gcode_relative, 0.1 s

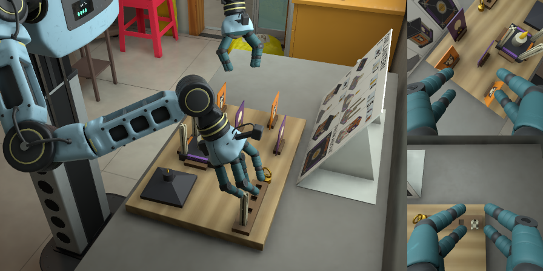R 575 -207 166, 50 0 -86, 0 -100 0, 25, tips 19 -20 131, 19 21 131, -19 21 131, -19 -21 131. L 430 202 198, 28 -41 -87, -82 -57 0, 60, tips 19 38 131, 19 -38 131, -19 -38 131, -19 38 131. Base. Camera 736 -826 798, -30 72 -62, 93 36 -3

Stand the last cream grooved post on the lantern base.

T1 G91 G1 X1.2 Y0.3 Z-7.8
T2 G91 G1 X0.0 Y0.0 Z0.0 A0.0 B0.0 C0.0 S60.5
